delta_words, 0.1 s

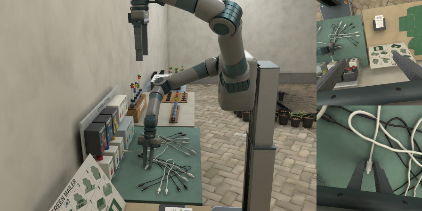R -89 873 1548, -11 97 -22, 90 0 -44, 25. L -67 175 1174, 0 100 0, -10 0 -99, 128. Base. Camera 887, -1 31 95, 100 3 0

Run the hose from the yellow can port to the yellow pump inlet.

R down 1 tipaway 0 L right 0 tipaway 0 B500500500
